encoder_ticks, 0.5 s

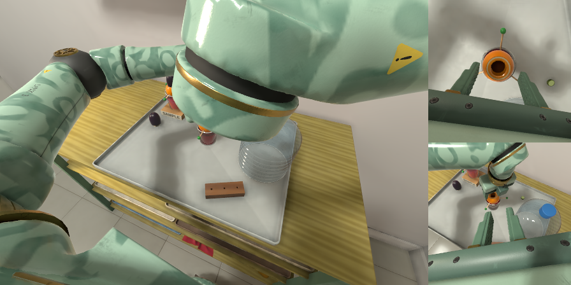R joints 128 -1 -89 116 -143 94 -129, 389 143 317, 69 38 -62, 62 -75 24, 24. L joints 95 41 -87 95 -145 120 72, 541 250 128, 12 21 -97, 86 -51 -1, 68. Torso joints 318. Base. Head 26 48. Camera 145 35 492, 60 30 -74, 44 -90 0
3508,2034,1034,3362,419,3118,584,24,3130,2510,1056,3130,393,3413,2868,68,318,0,0,2048,2346,2592

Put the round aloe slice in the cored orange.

3508,2033,1034,3363,418,3119,585,24,3156,2351,1046,2914,440,3328,2647,62,317,0,0,2048,2345,2592
